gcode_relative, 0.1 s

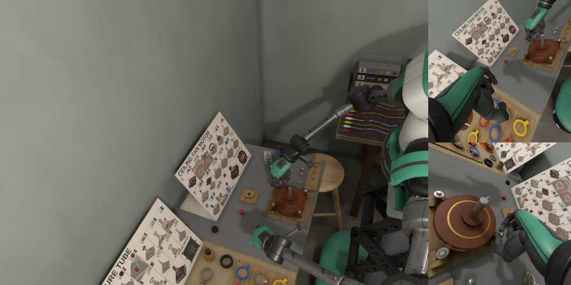R 460 -41 58, -1 -1 -100, 67 74 -2, 4, tips 18 33 106, 18 62 108, 7 44 65, -10 39 58, -21 40 52. L 400 319 188, -11 -14 -98, -82 58 1, 31, tips 16 -15 107, 16 -78 108, 6 -44 75, -10 -40 66, -22 -39 59. Base. Camera 238 836 1235, 37 -62 -70, -91 -39 -13

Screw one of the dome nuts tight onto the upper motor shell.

T1 G91 G1 X0.8 Y0.2 Z-0.1 A0.0 B0.1 C8.4 S5.1
T1 M100 (thumb) 0.1 -1.1 0.0
T1 M100 (middle) 0.0 -0.1 1.5
T1 M100 (ring) 0.0 0.9 2.3
T1 M100 (little) -1.0 -1.0 5.0
T2 G91 G1 X0.0 Y0.0 Z0.0 A0.0 B0.0 C0.0 S31.4
